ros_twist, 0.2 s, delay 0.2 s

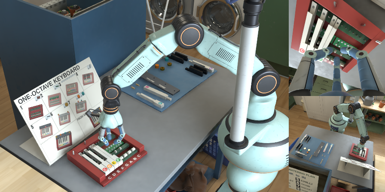R 333 494 81, -1 6 -100, 5 -100 -6, 25, tips 0 -21 147, 17 10 147, -17 10 146. Base. Camera -576 1213 1140, 57 -57 -59, -70 -71 1

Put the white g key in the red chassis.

twist: {linear: {x: 0.094, y: -0.240, z: 0.000}, angular: {x: -0.04, y: 0.01, z: 0.04}}
gripper: {position: 0.026}
thumb: {thumb_x: 0.000, thumb_y: 0.000, thumb_z: 0.000}
index: {index_x: 0.000, index_y: 0.000, index_z: 0.000}
middle: {middle_x: 0.000, middle_y: 0.000, middle_z: 0.000}
cmd_vel: {linear: {x: 0.000, y: 0.000}, angular: {z: 0.00}}
